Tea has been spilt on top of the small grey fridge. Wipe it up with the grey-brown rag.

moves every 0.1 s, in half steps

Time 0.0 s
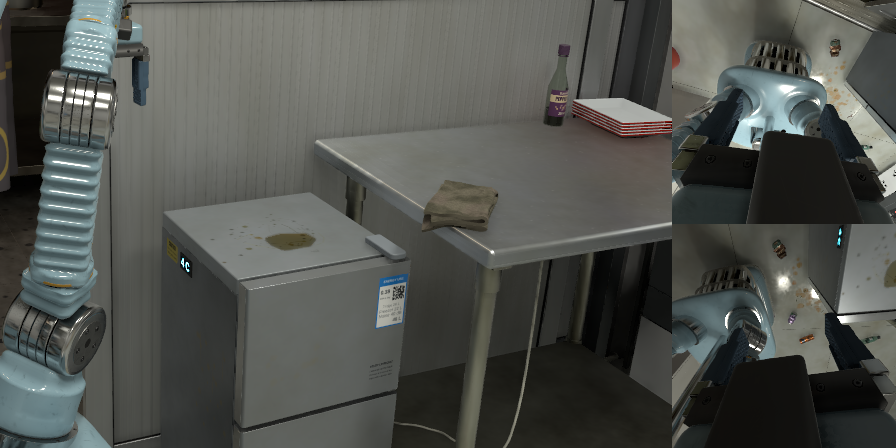C521 R417612645500600500580500560094e421595577 L333625604500600500580500560094e315595532

R501496497 L501498497
R512498500502504499500
R529502502504510500500
R555508508509518500500
R579512513512526498496
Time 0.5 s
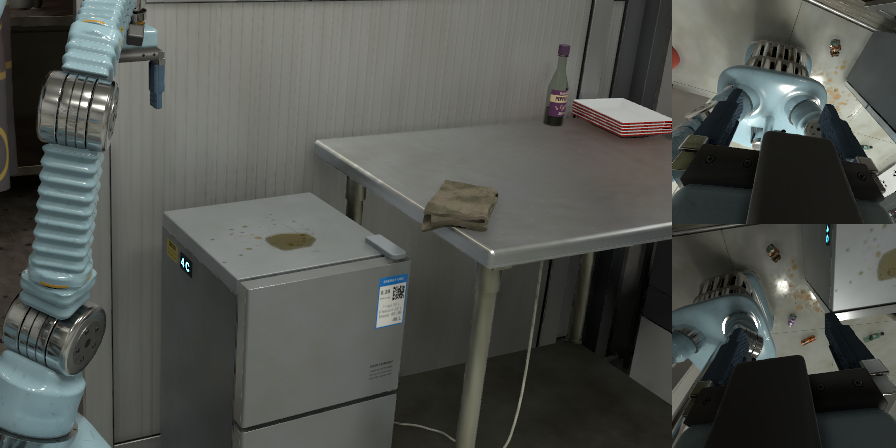C521 R425614647500600504586498552090e422595576 L333625604500600500580500560094e315595532

R597514517516530496500
R604516517518532495500
R604516517516534496500
R605516519516536496496e496500505 L499496498
R607516518518536495500
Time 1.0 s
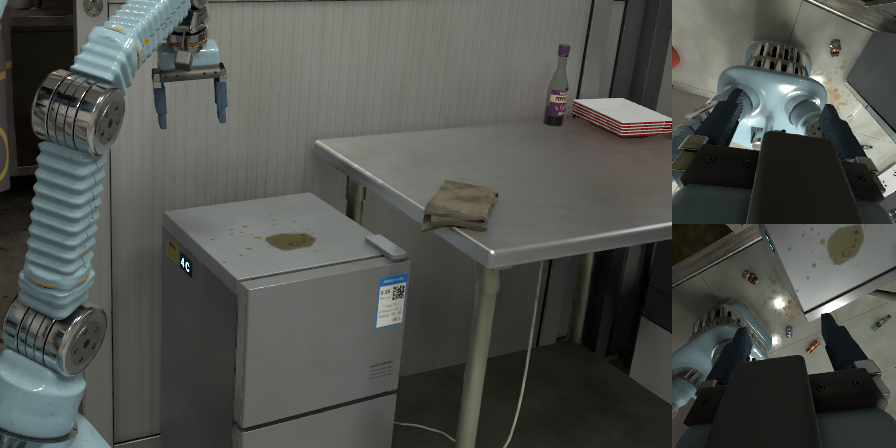C521 R452619652507598517597489522086e422595574 L333625604500600500580500560094e315595532

R608516517518534495500
R608516517518534495500
R609516519518534495496
R609514519518536495500
R607514518518536495500
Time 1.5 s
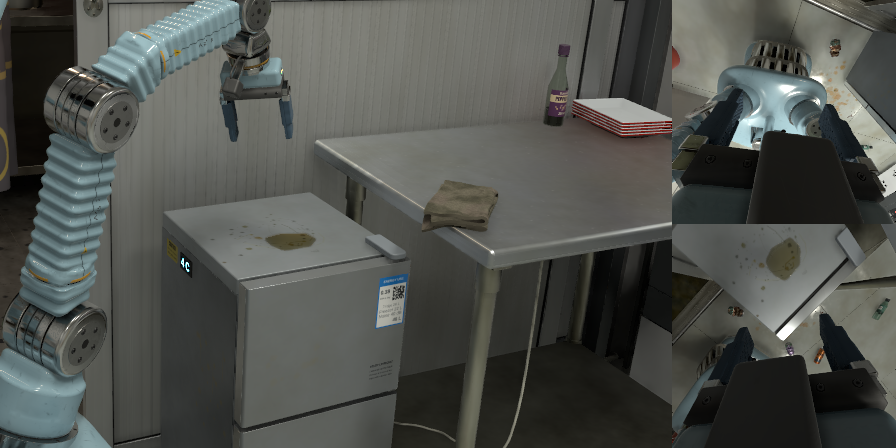C521 R481624657517594528598485489082e425595580 L333625604500600500580500560094e315595532

R608514517518536495500
R608514517518534495497
R608514517519534496500
R608514517518536495500
R608514517518536495500
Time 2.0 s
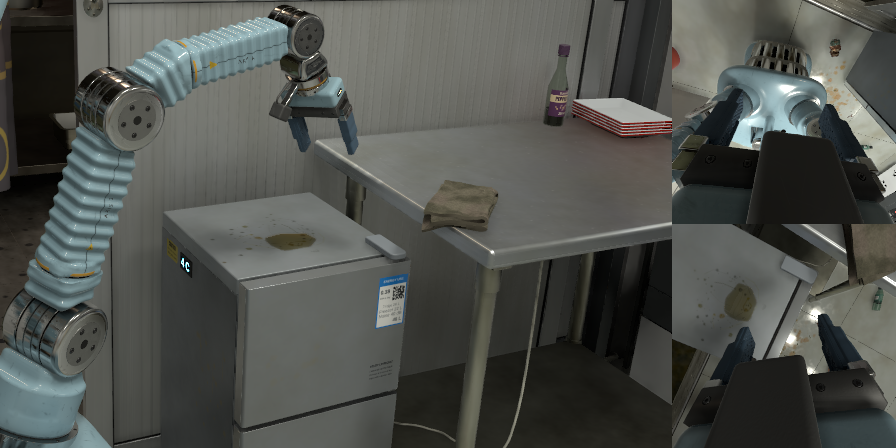C521 R509629662530589534589486457079e432597591 L333625604500600500580500560094e315595532

R608516517518534495496
R610516516518534495500
R607514515518536495500
R608514517518536495500
R608514517518534495496
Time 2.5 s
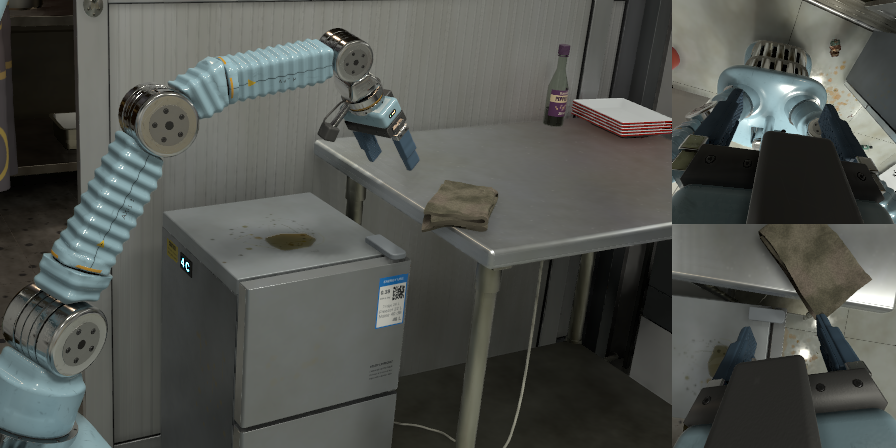C521 R538634666544582535571492430071e443604606 L333625604500600500580500560094e315595532

R607514515518534495500
R602514514518534495500
R588512513514528497500
R565508509512520498500
R540504505508512498500
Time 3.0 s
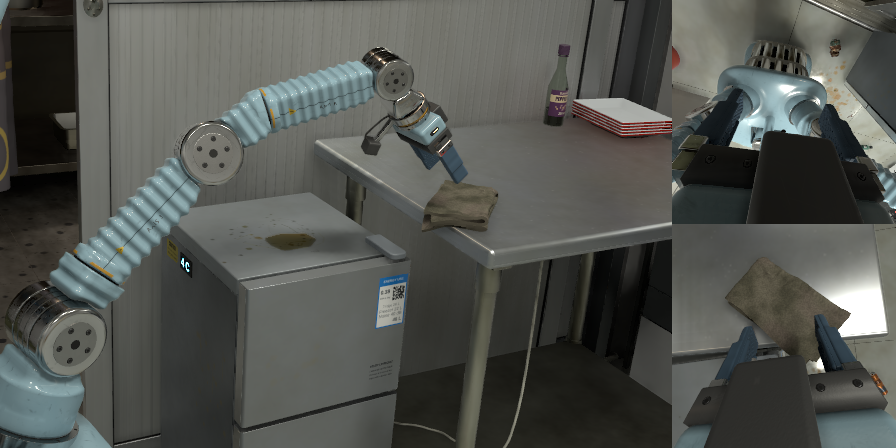C521 R560638669555577533551500414071e459620618 L334625604500600500580500560094e315595532

hold
hold
hold
hold
hold
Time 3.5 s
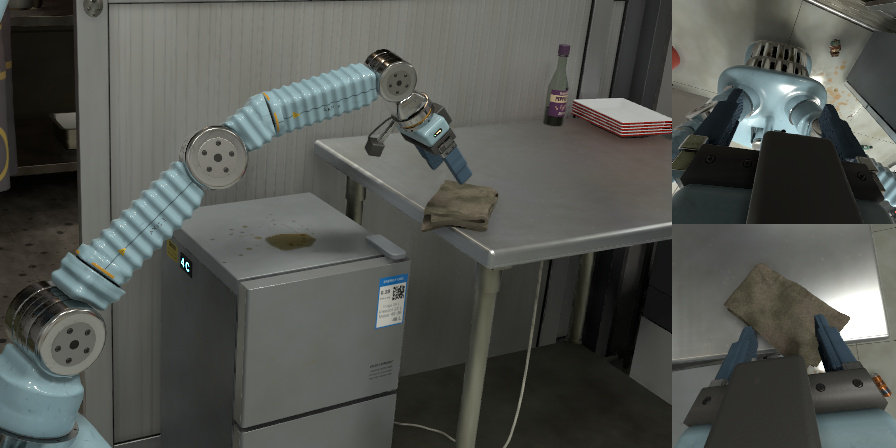C521 R561638670555577533550500414071e461622619 L333625604500600500580500560094e315595532

hold
R498494497
hold
R500494496
hold
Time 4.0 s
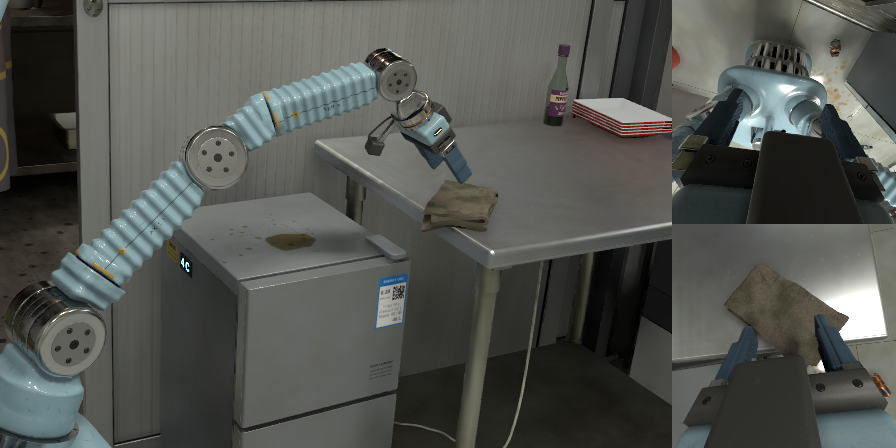C521 R561637669555577533550500414071e461622619 L333625604500600500580500560094e315595532

hold
R510508506
R523520512501500497500
R535536517502502496500
R539544520502502496500
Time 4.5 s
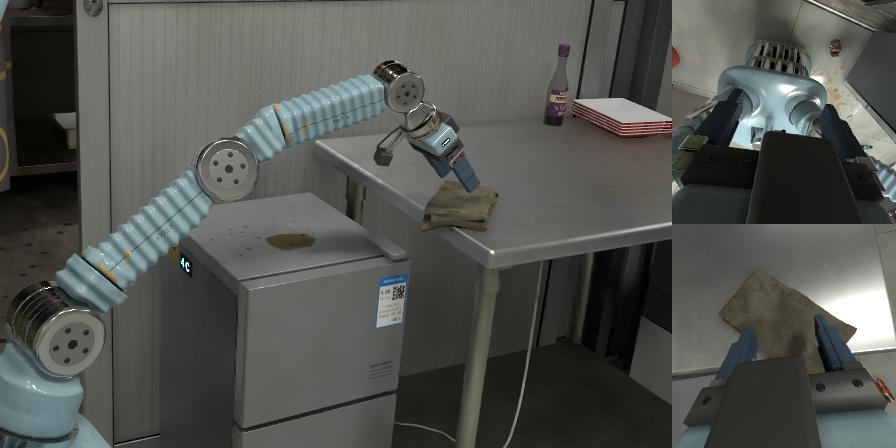C521 R566643673557576533550500413071e466627620 L333625604500600500580500560094e315595532

R529546516
R518540508
R507528505
R504522502
R500510500502500499497
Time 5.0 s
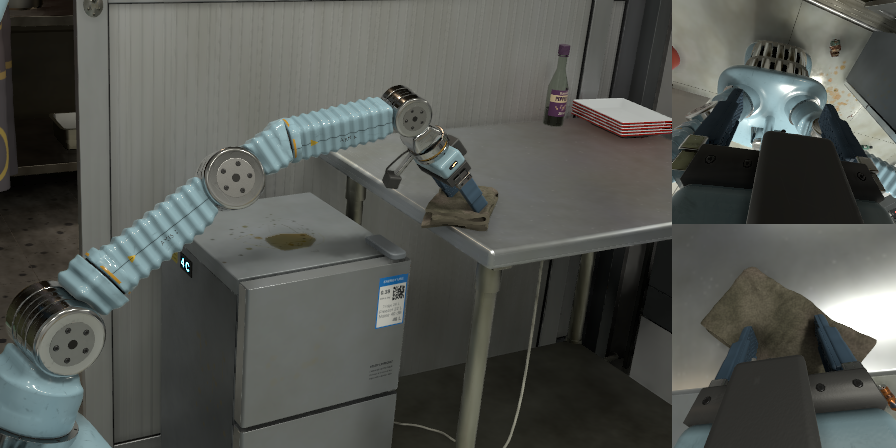C521 R570653675557575533550500413070e468631622 L333625604500600500580500560094e315595532

R498502497502500499490
hold
R501500497500500500509
hold
hold
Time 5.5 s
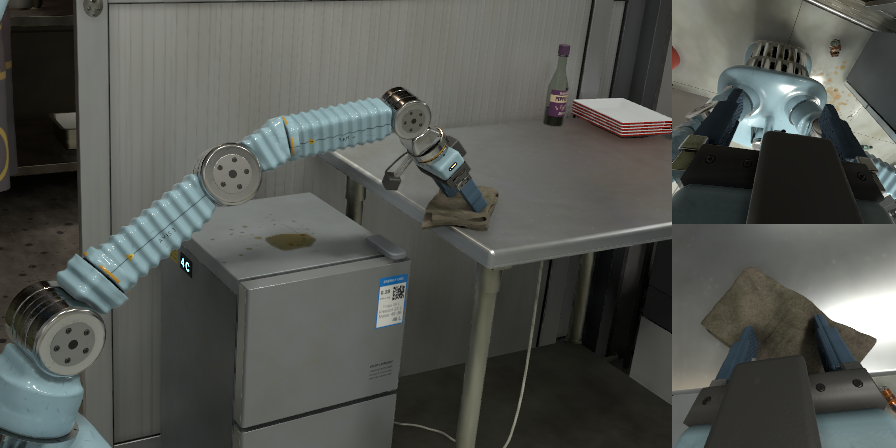C521 R570653675558574533550500413070e467630622 L333625604500600500580500560094e315595532

R499500498
hold
hold
R499506498
R499512498498500501490
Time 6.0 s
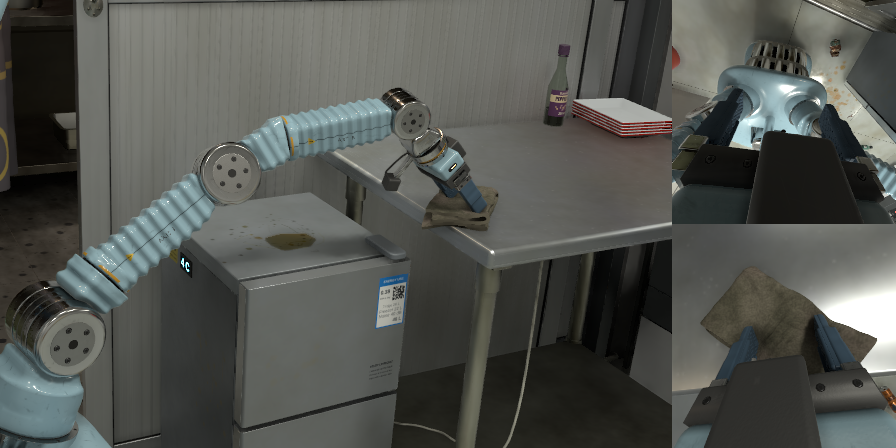C521 R570653675558574533550500413068e466630622 L333625604500600500580500560094e315595532

R499510498498500501490
R501508497498500501490
R501508497499500503490
R501508497499500503490
R501508497499500503490
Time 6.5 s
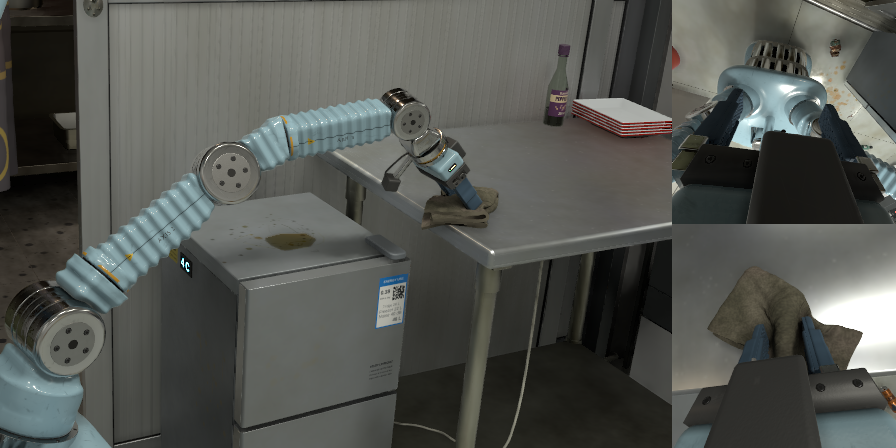C521 R570653675558574533550500413041e466629622 L333625604500600500580500560094e315595532

R499508498498500501490
R500508500498500501490
R501508497499500503490
R501508497499500503490
R501508497499500503490
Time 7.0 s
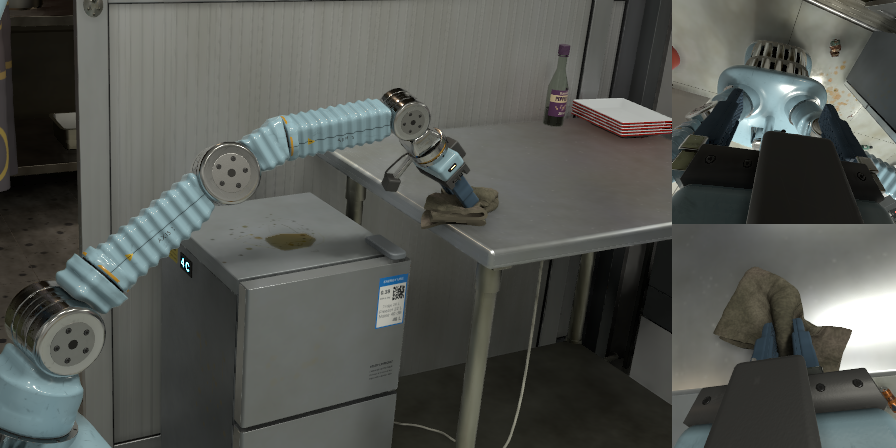C521 R570653675558574534550500413016e466629622 L333625604500600500580500560094e315595532

R499508498498500501490
R501508497498500501492
R501508497499500503493
R501506497499500503494
R498490497500500500495
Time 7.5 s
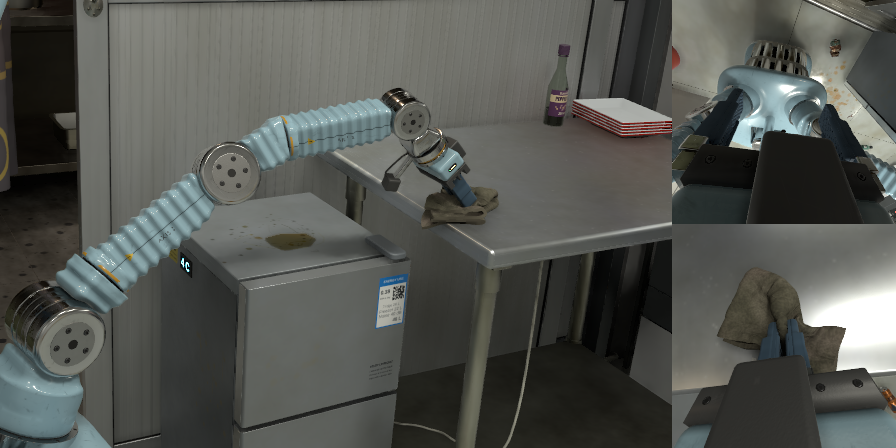C521 R570653675558574534550500413010e466630622 L333625604500600500580500560094e315595532

R492468493501500497495
R481436490502500496500
R466414492503496494500
R442418498501490497500
R416438506496486505500
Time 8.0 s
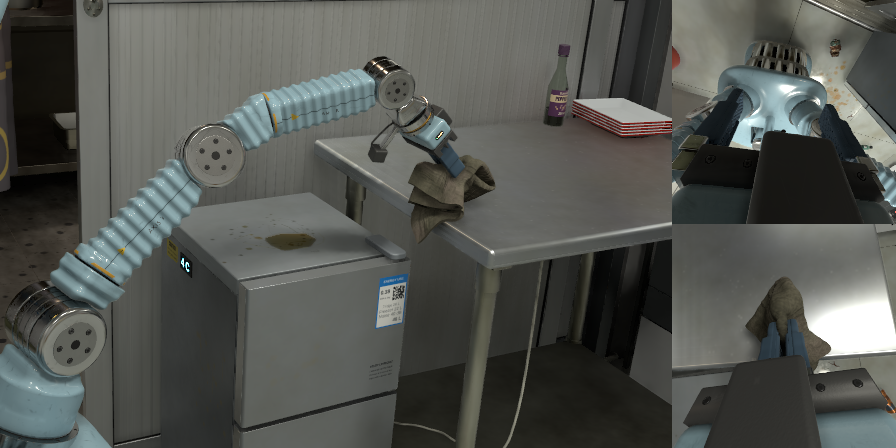C521 R561637674558572537554499416010e460621620 L333625604500600500580500560094e315595532

R398472511491482512500
R392502515488480516500
R390526516488478516500
R391540514490478515500
R396550511493480511500
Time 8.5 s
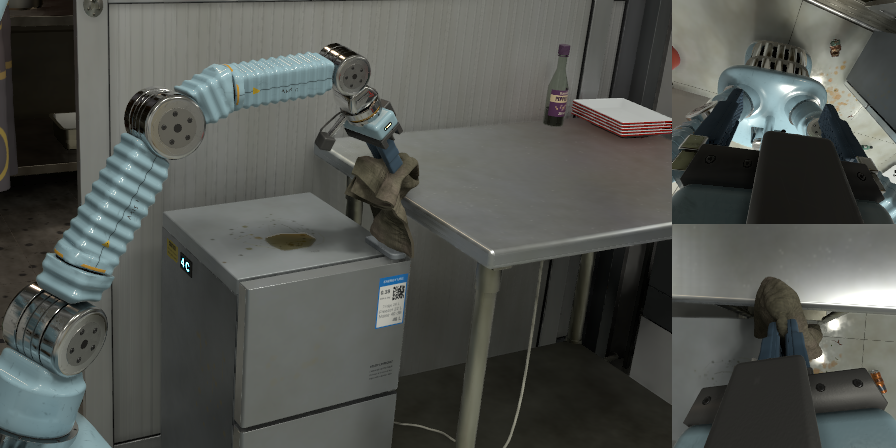C521 R533642678543582539568499427009e444607612 L333625604500600500580500560094e315595532

R404556509493482508500
R413566508495484507500
R422576505495486507500
R442586503496488505500
R462592501498492504500
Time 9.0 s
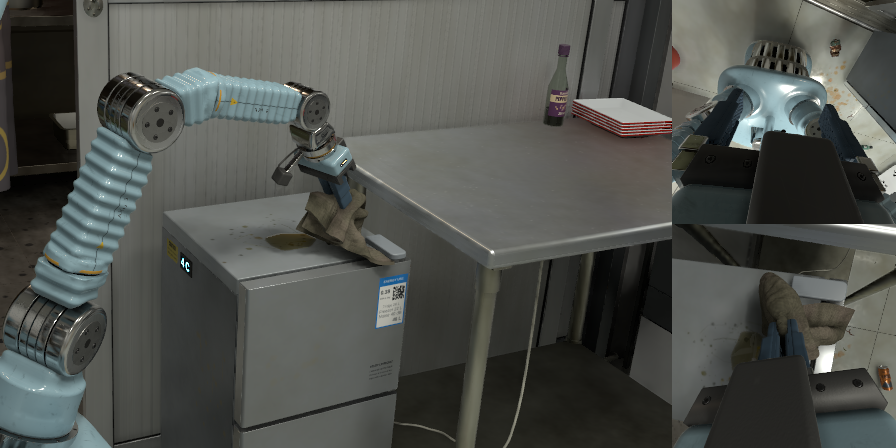C521 R513662680534585540576500435009e438601601 L333625604500600500580500560094e315595532

R478584498
R492566498
R498546497500498500500
R501532497
R501516497
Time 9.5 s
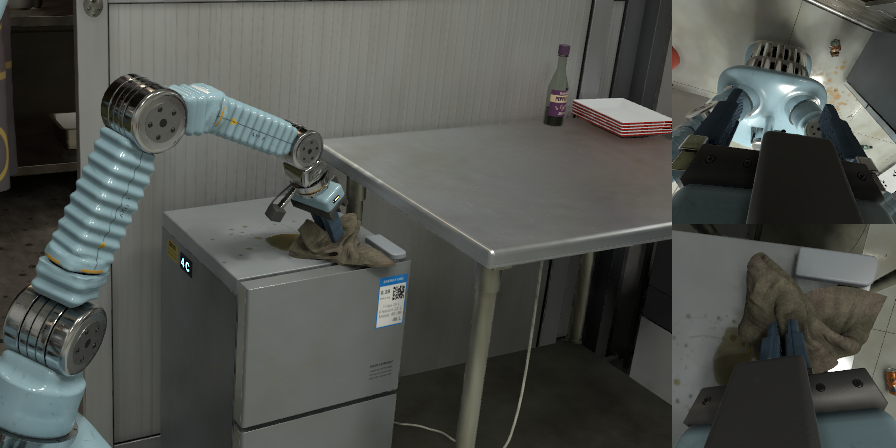C521 R512677681533585540577500436009e438602603 L333625604500600500580500560094e315595532

hold
hold
hold
hold
hold
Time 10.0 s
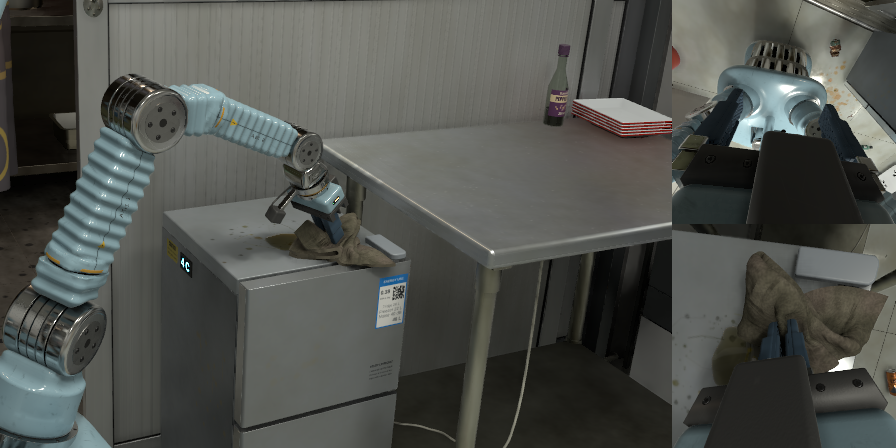C521 R512677680533585540577500436009e438602603 L333625604500600500580500560094e315595532

hold
hold
R490502503
R477502516
R461502529
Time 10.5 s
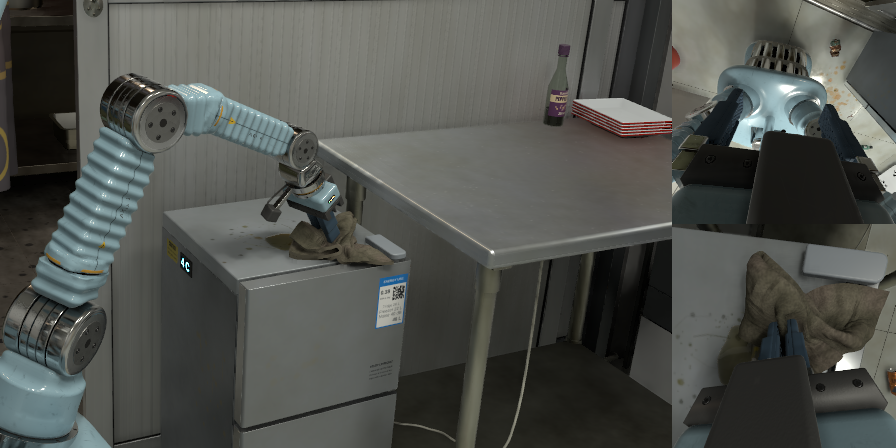C521 R509677683534585540577500436009e438602603 L333625604500600500580500560094e315595532

R449502540
R441500545
R439502546
R437502547
R439502546
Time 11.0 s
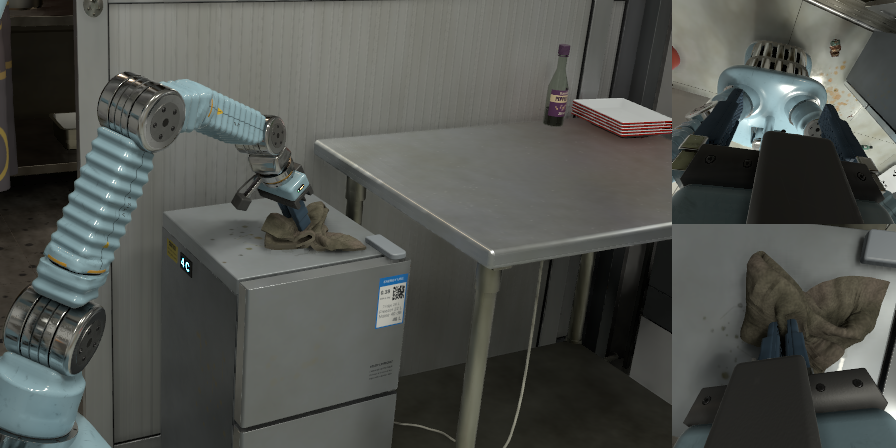C521 R494677694534585540577500436009e437602605 L333625604500600500580500560094e315595532

R436502529
R435502502
R445500471
R468500447
R501502437
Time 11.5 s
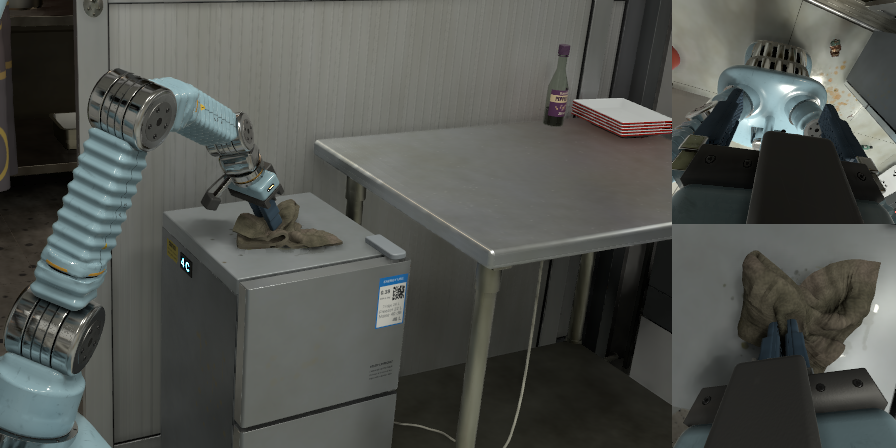C521 R483677690534585541577500436009e435599598 L333625604500600500580500560094e315595532

R531502441
R552500445
R558502449
R560502448
R558502449
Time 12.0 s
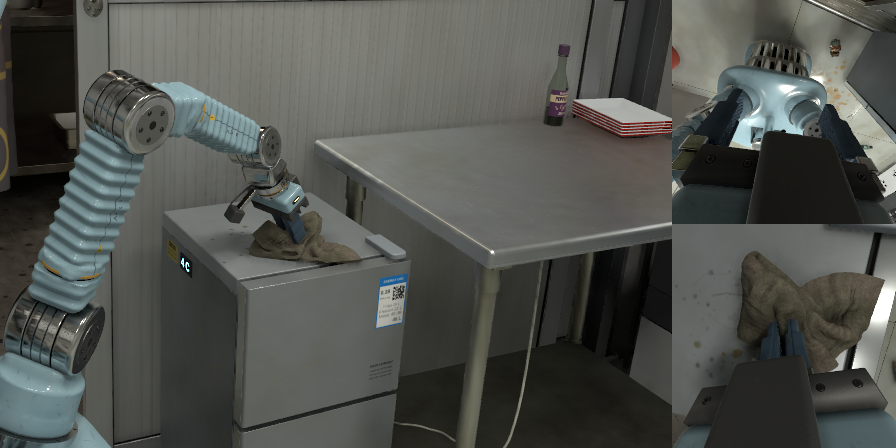C521 R496677677533585540577500436009e435598591 L333625604500600500580500560094e315595532

R552500454
R543502462
R529502474
hold
hold
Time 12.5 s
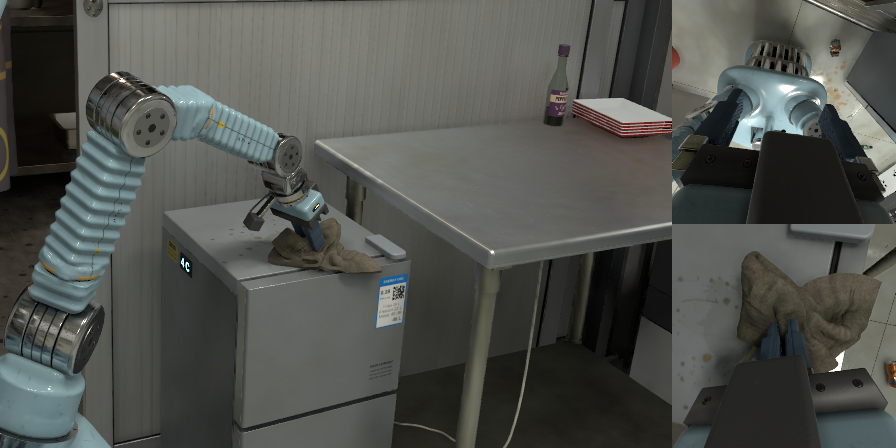C521 R503677671533585540577500436009e437598589 L333625604500600500580500560094e315595532

R502502496
hold
hold
R501484497
R501464497
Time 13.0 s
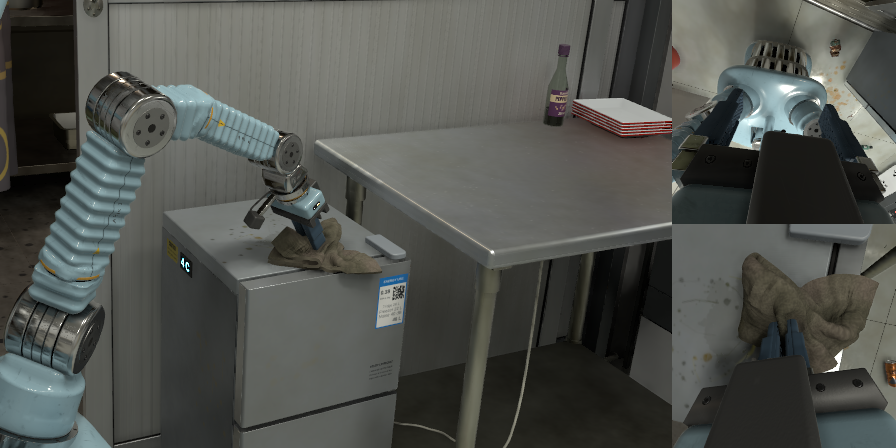C521 R503676671533586540577500436009e436598589 L333625604500600500580500560094e315595532

R502434499
R502410499
R506398499
R514396501502500499500
R534402504501504497500
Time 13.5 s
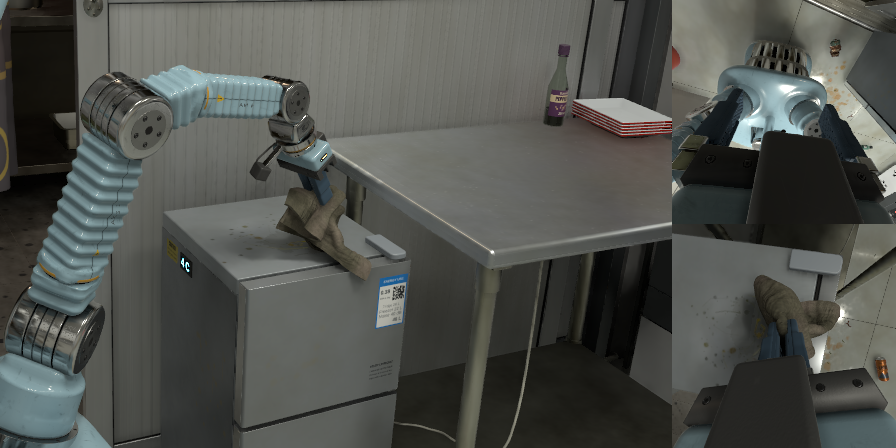C521 R506652671534585540576500435009e436598585 L333625604500600500580500560094e315595532

R556412505502506496500
R576430508504510495500
R589440507506512494500
R594450509506514494500
R599454508507514492500
